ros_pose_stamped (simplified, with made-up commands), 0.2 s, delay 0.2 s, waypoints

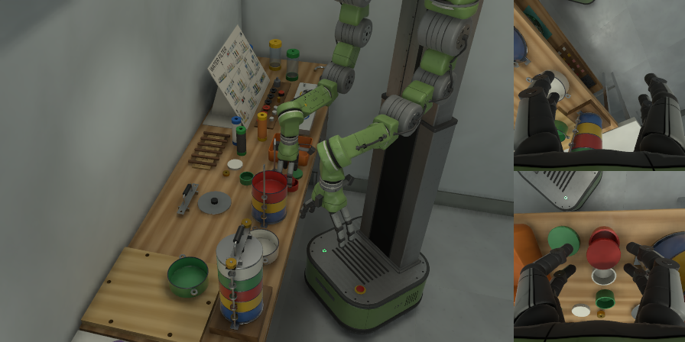R 407 -63 50, 0 0 -100, 71 71 0, 77, tips 18 -46 147, 18 48 147, -18 48 147, -18 -47 147. L 533 319 191, 0 0 -100, -17 98 0, 126, tips 19 74 146, 18 -74 147, -18 -74 146, -18 74 147. Base. Camera 1211 1104 1224, -39 -67 -63, -86 51 -1
right_pose: {position: {x: 0.4067, y: -0.0626, z: 0.0500}, orientation: {x: 0.382, y: 0.924, z: -0.002, w: 0.001}}
right_gripper: {position: 0.0774}
right_thumb: {thumb_x: 0.0184, thumb_y: -0.0459, thumb_z: 0.1472}
right_index: {index_x: 0.0184, index_y: 0.0475, index_z: 0.1469}
right_middle: {middle_x: -0.0184, middle_y: 0.0476, middle_z: 0.1468}
right_ring: {ring_x: -0.0184, ring_y: -0.0473, ring_z: 0.1469}
left_pose: {position: {x: 0.5334, y: 0.3185, z: 0.1909}, orientation: {x: -0.087, y: 0.996, z: -0.002, w: 0.000}}
left_gripper: {position: 0.1261}
left_thumb: {thumb_x: 0.0186, thumb_y: 0.0741, thumb_z: 0.1464}
left_index: {index_x: 0.0184, index_y: -0.0739, index_z: 0.1467}
left_middle: {middle_x: -0.0184, middle_y: -0.0738, middle_z: 0.1463}
left_ring: {ring_x: -0.0184, ring_y: 0.0740, ring_z: 0.1465}
base: {forward: 0.0000, left: 0.0000, turn_left: 0.000}

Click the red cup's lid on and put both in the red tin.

right_pose: {position: {x: 0.4061, y: -0.0633, z: 0.0404}, orientation: {x: 0.381, y: 0.924, z: -0.001, w: 0.002}}
right_gripper: {position: 0.0732}
right_thumb: {thumb_x: 0.0184, thumb_y: -0.0454, thumb_z: 0.1472}
right_index: {index_x: 0.0184, index_y: 0.0435, index_z: 0.1469}
right_middle: {middle_x: -0.0184, middle_y: 0.0435, middle_z: 0.1468}
right_ring: {ring_x: -0.0184, ring_y: -0.0423, ring_z: 0.1469}
left_pose: {position: {x: 0.5335, y: 0.3186, z: 0.1907}, orientation: {x: -0.086, y: 0.996, z: -0.002, w: 0.002}}
left_thumb: {thumb_x: 0.0185, thumb_y: 0.0740, thumb_z: 0.1464}
left_index: {index_x: 0.0184, index_y: -0.0738, index_z: 0.1468}
left_middle: {middle_x: -0.0184, middle_y: -0.0737, middle_z: 0.1464}
left_ring: {ring_x: -0.0184, ring_y: 0.0740, ring_z: 0.1466}
base: {forward: 0.0004, left: 0.0000, turn_left: 0.000}
